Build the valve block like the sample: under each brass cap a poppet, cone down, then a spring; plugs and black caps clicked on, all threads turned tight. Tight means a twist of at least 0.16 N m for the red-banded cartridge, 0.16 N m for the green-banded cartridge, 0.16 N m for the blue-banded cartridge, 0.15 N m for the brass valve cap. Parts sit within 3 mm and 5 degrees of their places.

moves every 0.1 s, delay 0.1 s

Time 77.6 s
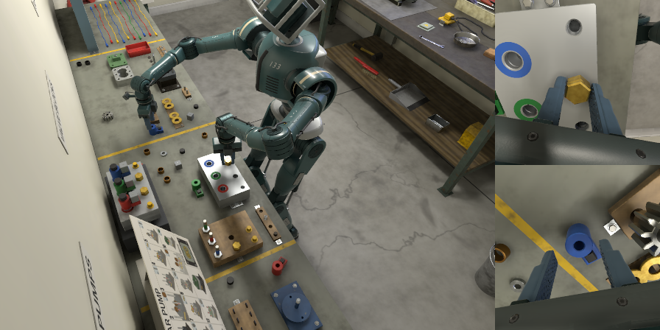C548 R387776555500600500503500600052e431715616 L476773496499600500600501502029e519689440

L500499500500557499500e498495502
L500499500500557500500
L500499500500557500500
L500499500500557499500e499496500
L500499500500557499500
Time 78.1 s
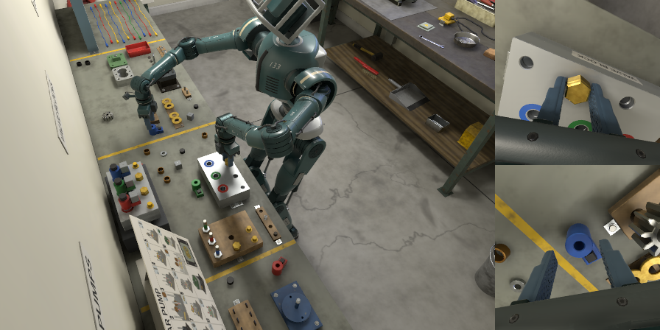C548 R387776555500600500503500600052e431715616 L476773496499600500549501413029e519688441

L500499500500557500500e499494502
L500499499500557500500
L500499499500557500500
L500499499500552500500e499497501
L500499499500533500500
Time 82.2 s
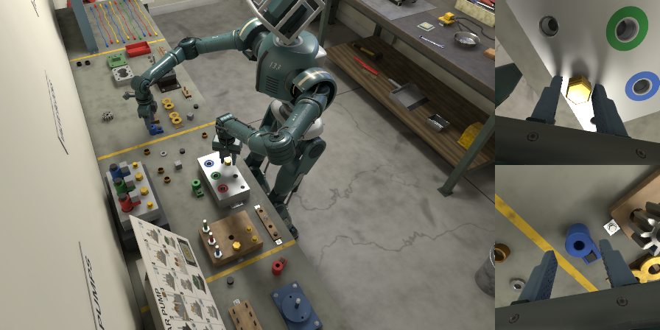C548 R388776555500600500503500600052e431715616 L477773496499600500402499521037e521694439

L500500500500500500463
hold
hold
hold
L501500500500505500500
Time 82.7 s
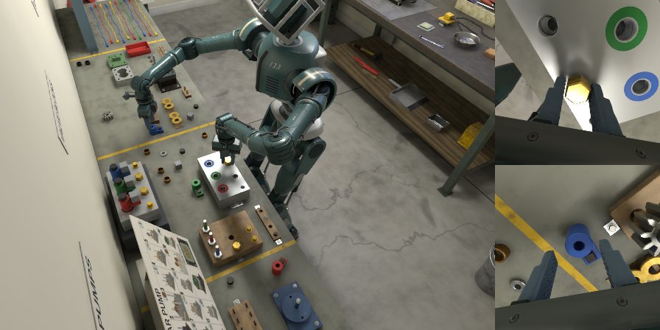C548 R387776555500600500503500600052e431715616 L476773496499600500402499521029e521694439

L500500500500525499500
L500500499500546499500e498495501
L500500499501556500500
L500500499500557500500
L500500499500557500500e499496501
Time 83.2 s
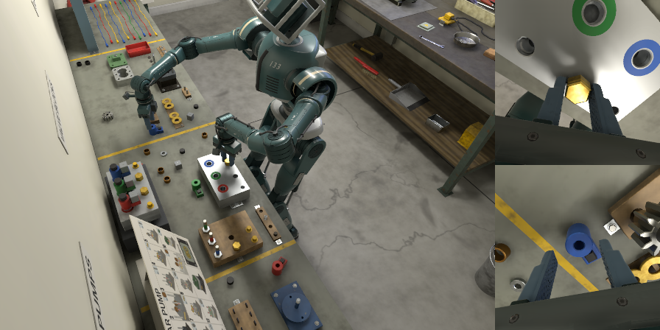C548 R387775555500600500503500600052e431714616 L476773496499600500430499571029e520693439

L500500500501558500500
L500500500500558500500e498496502
L500500500500558500500
L500500500501558500500e499494501
L500500500501558500500
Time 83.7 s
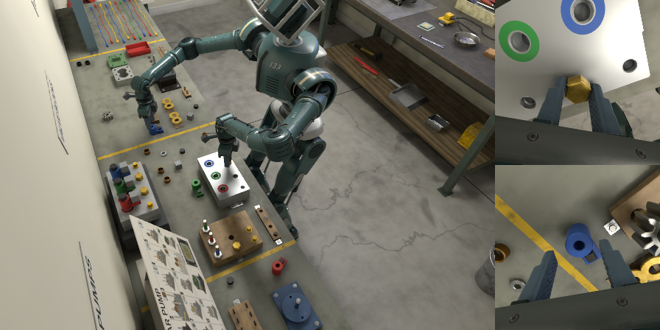C548 R388776555500600500503500600052e431715616 L476773496499600500530500595029e520691440

L500500500501558499500
L500500500501558499500
L500500500501558499500e499496501
L500500500501558500500
L500500500500558500500
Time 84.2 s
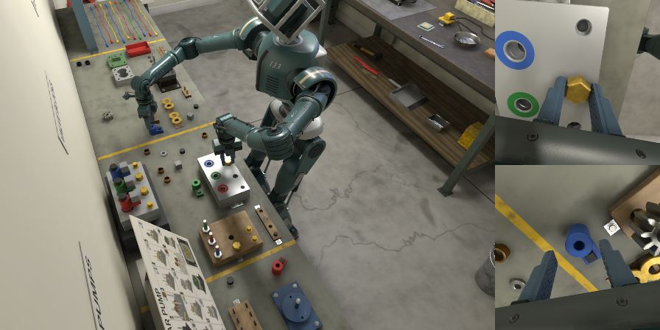C548 R388776555500600500503500600052e431714616 L476773496499600500599501517029e519689440

L500500500500558500500e498496502
L500500500500558500500
L500500500500558499500
L500500500500558499500e499497500
L500500500500558500500
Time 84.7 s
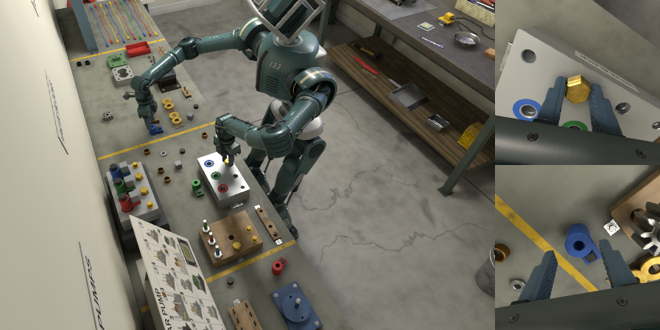C548 R388776555500600500503500600052e431715616 L476773496499600500560500420029e519688441

L500500500500558500500e499496501
L500499500501558500500
L500499500501558500500e500496501
L500499500501554500500
L500499499500533500500
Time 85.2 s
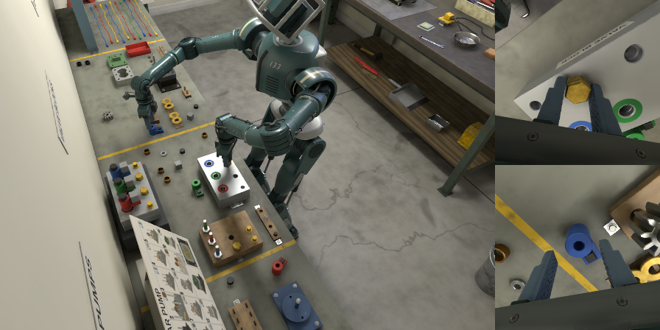C548 R387776555500600500503500600052e431715616 L476773496499600500457500410029e518686442

L500499499500511500500
hold
hold
L500499499500500499510
L500499499500500499508
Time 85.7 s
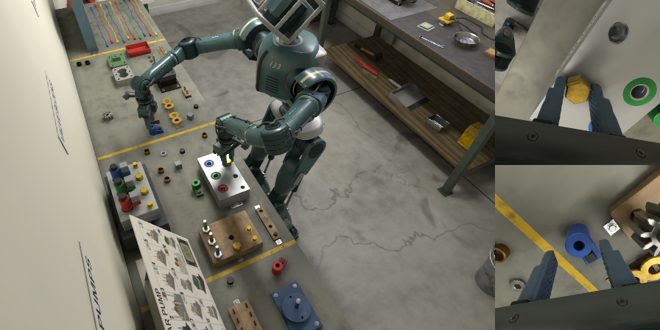C548 R387776555500600500503500600052e431715616 L476773496499600500432499427029e518686442

hold
hold
L500500501500487500500
L500501501500465500500
L500501500500450500500e501501499
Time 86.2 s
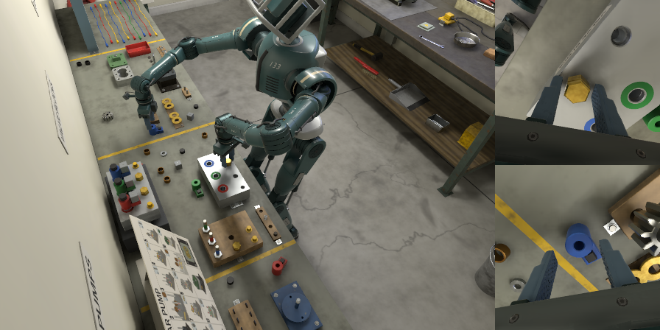C548 R387776555500600500503500600052e431715616 L476773496500600500444500417037e518686442

L500500499500445500500
L500500500499445500500
L501500500499445500500e500501500
L501500500500445500500
L500500500500445500500
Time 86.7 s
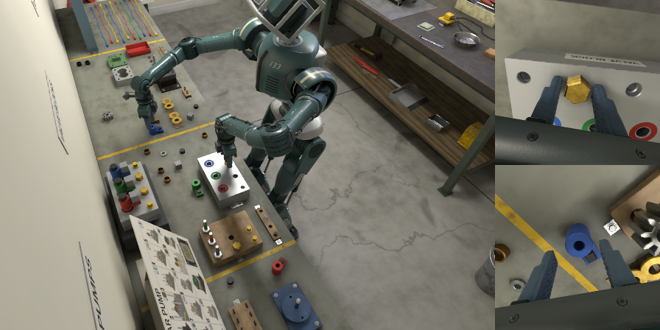C548 R388776555500600500503500600052e431715616 L476773496500600500542500409037e518687441

L500500501499445500500e499502500
L500500500499444500500
L500500500500444500500
L500500500500445500500e501502499
L500500500499445500500
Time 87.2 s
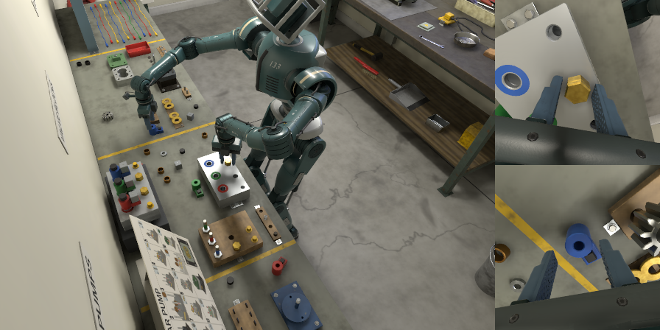C548 R387776555500600500503500600052e431714616 L476773496499600501600501491037e519689440

L500500501499445500500
L501501501500445500500e501501499
L500500500500445500500
L500500500500444500500
L500500500500444500500
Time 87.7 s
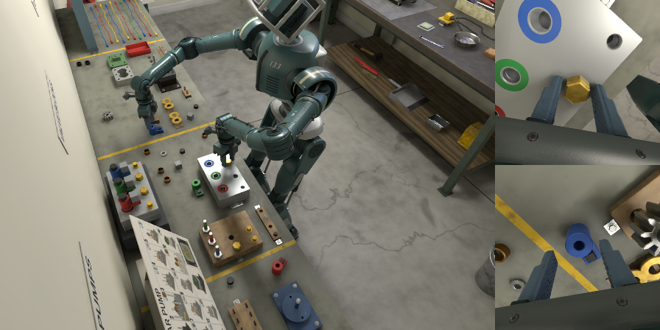C548 R388776555500600500503500600052e431714616 L476773496499600500558500581037e519690440

L500500500500445500500e501501499
L500500500500445499500
L500500500500457499500
L500500500500479500500
L500500500
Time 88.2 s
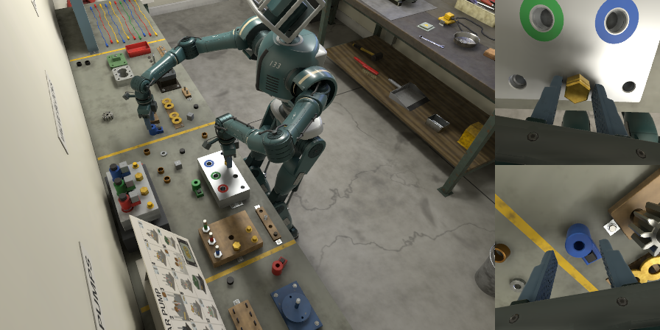C548 R387776555500600500503500600052e431714616 L476773496500600501472499596037e520692440

hold
hold
L500500500500500500463
hold
hold
L500500500
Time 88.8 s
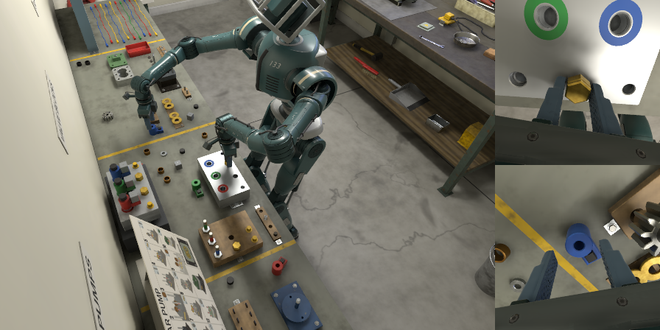C548 R388776555500600500503500600052e431714616 L477773496499600501471499596029e520692440

L500500500500513500500
L499500499499536500500e497495502
L499500499499551500500
L499500499499555500500
L499500499500557500500e498495502
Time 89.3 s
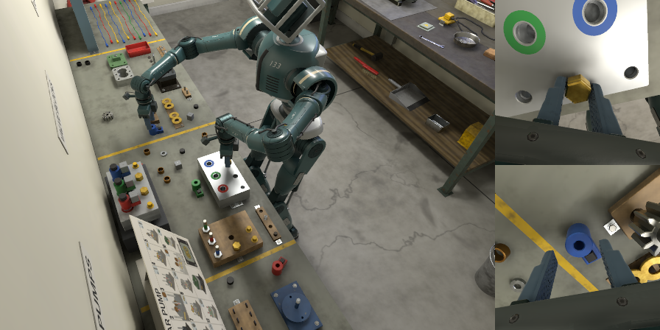C548 R388776555500600500503500600052e431714616 L477773496500600500516500599029e520691440

L499500500500557500500
L499500500500556500500
L499500500500556500500e498495502
L500500500500557500500
L500500500500557500500
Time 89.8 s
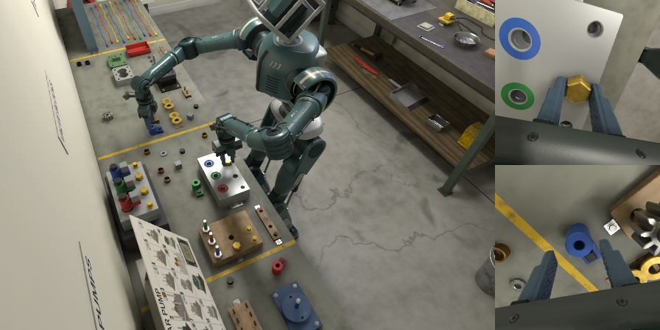C548 R388776555500600500503500600052e431715616 L476773495499600499594501534029e519689441

L500500500500556499500e498496502
L500500500500556499500
L500500500500557499500
L500500500500557499500e498496501
L501500500500556499500
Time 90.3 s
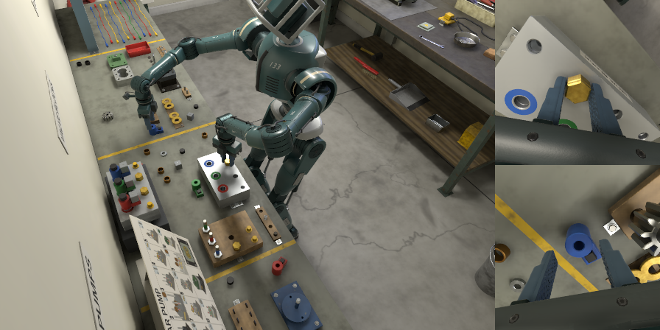C548 R388776555500600500503500600052e431715616 L476773496499600499575501434029e519688441

L501500500500556499500
L501500500500557499500e498496503
L501500500500557499500
L501500499499544499500
L501500499499522499500
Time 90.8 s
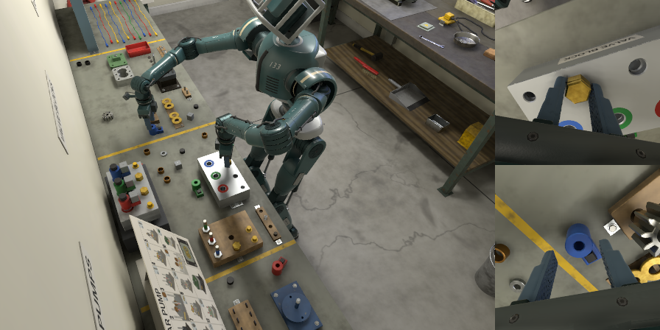C548 R388776555500600500503500600052e431715616 L476773496499600500479500402029e518686442

hold
L499500500500501500500
hold
hold
L499500500500500500514
hold
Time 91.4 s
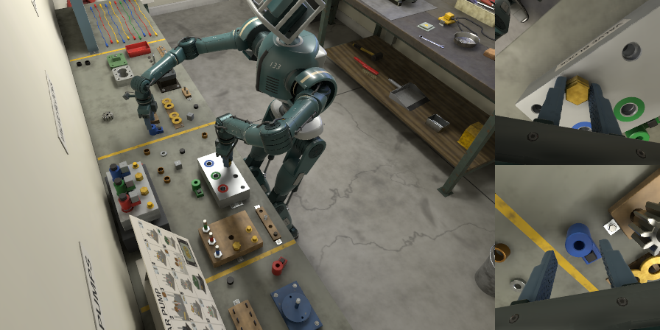C548 R388776555500600500503500600052e431715616 L477773496500600499461499408030e518686442

L500500500
hold
R500503501 L500493500
R500508502 L500480500
R500515502 L500475496500489501500
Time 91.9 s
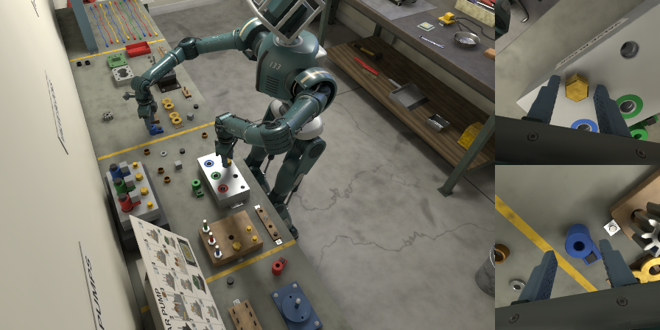C548 R387777555500600500503500600052e431715616 L476771496500600499461499408042e518685442

R500521501 L500480490500468500500e512488496
R500519500 L499485479500454500500e517492493
R500510500 L498487466500449500500e525494490
R500502499 L497488456500450500500
R500499499 L497489449500452500500
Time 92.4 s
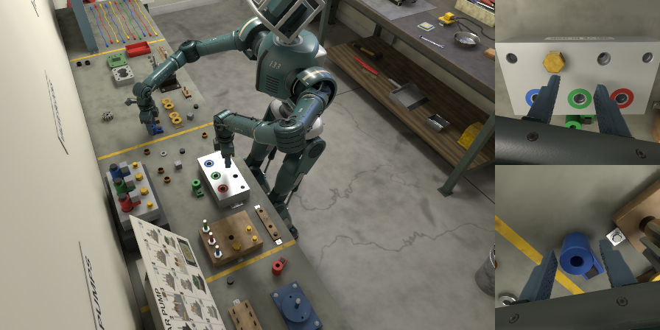C548 R387784556500600500503500600052e432718615 L476761484499600500530500405042e527680438

L497491444500455500500
L497493444500458500500e526501493
L497493444499461500500e519500496
L497494444499462500500e515502497
L497496443500462499500e510502498
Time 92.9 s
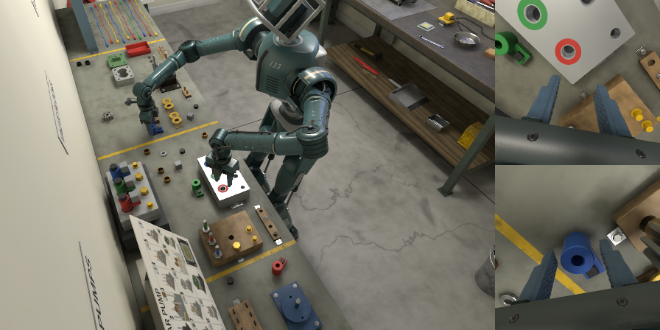C548 R387784556500600500503500600052e432718615 L474756453499600500590501457042e543681433

L496497443500463500500e506504498
L496499443499463500500e503512497
L497500443499461499500e497512498
L497502443499459500500e492507500
L496504444499457500500e486504502
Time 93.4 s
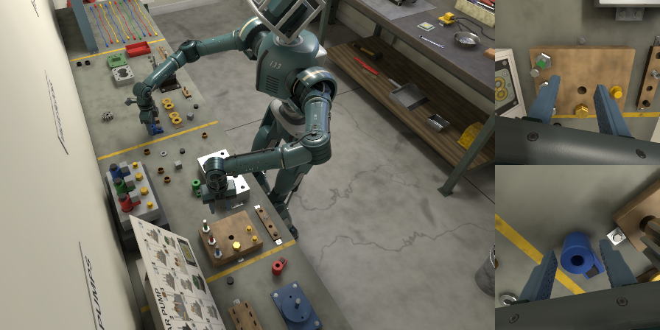C548 R387784556500600500503500600052e432718615 L472755422500600500596500529042e546685432

L497507447499454500500e480505503
L497510452499451500500
L497514462499450500500
L498518475499450500500
L498521486499461500500
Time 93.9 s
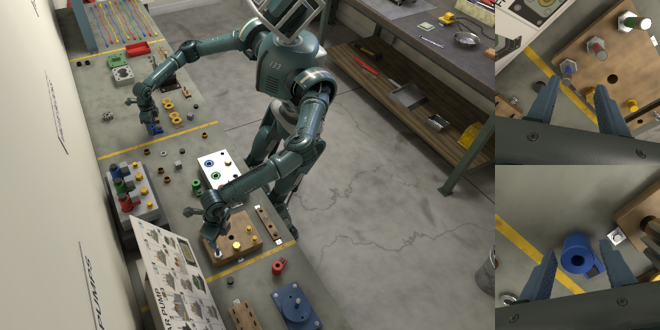C548 R387784556500600500503500600052e432718615 L471761397500600501536499593042e536689434

L499523494499482500500
L499521499499496500500e494506502
L500516500
L500510500
hold
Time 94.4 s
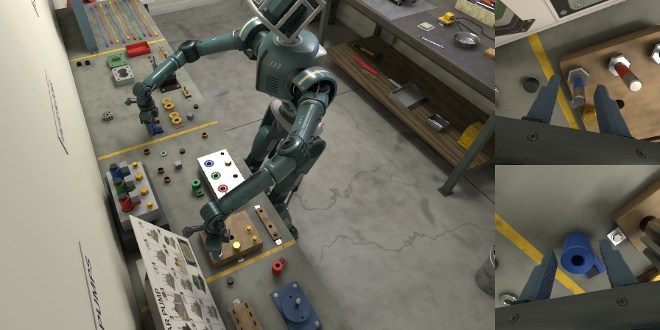C548 R387784556500600500503500600052e432718615 L471772394500600500510500599042e531695435

hold
hold
L500506501500499500500
L499513501501498500500
L499516501
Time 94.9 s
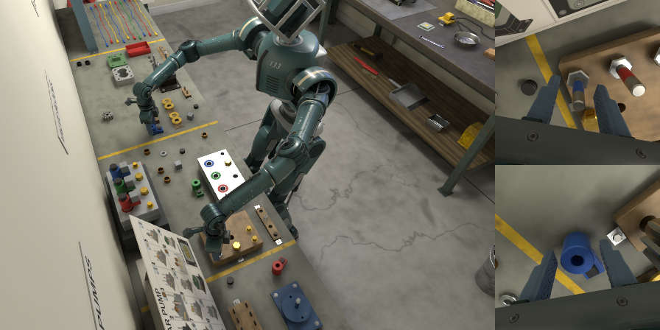C548 R387784556500600500503500600052e432718615 L471774395500600500509500600042e530696435

L499515500
L500510500
hold
hold
hold
L500500500500500500460
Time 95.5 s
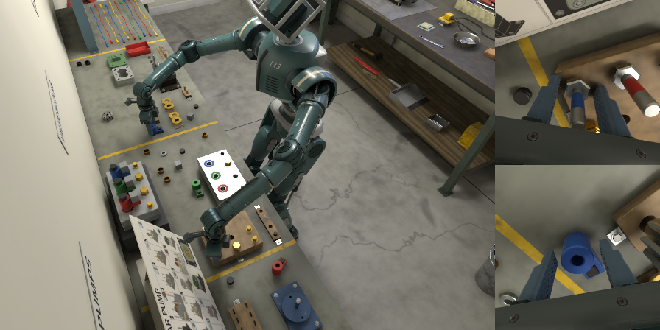C548 R387784556500600500503500600052e432718615 L471779395500600501509499600042e529700436

L500500500500500500460
L500500500500500500460
hold
hold
hold
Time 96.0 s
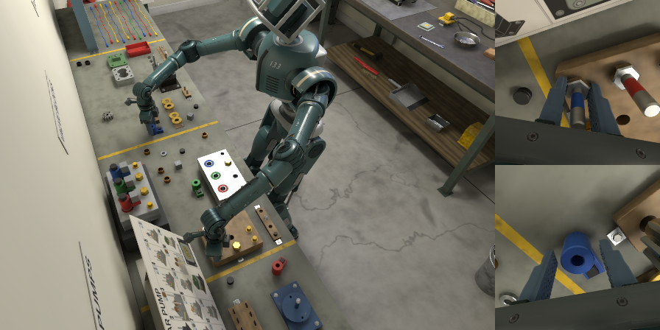C548 R387784556500600500503500600052e432718615 L470779395500600501509499600026e529700436

L500491500
L500475500
L500458500
L500446500e508472498
L498450509500489500500
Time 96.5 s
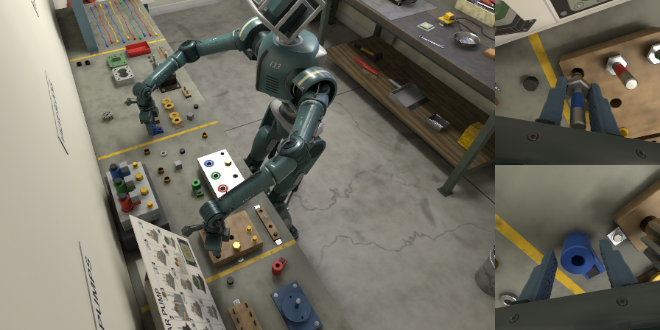C548 R387784556500600500503500600052e432718615 L471766395500600500509500600026e531695435

L497467525500470499500
L496483540500459499500
L494490551500461499500
L492494558500466500500
L491496561500470500500
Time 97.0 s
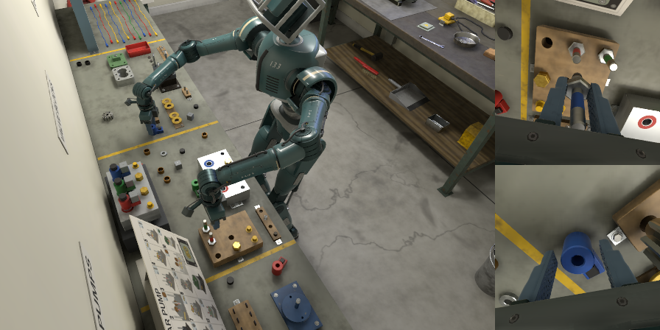C548 R387784556500600500503500600052e432718615 L468753414500600500454500589026e539683434

L491498561500473500500
L492500561501474500500
L492501560501475500500
L491502560500475500500e482490508
L491503560500475500500e477489511
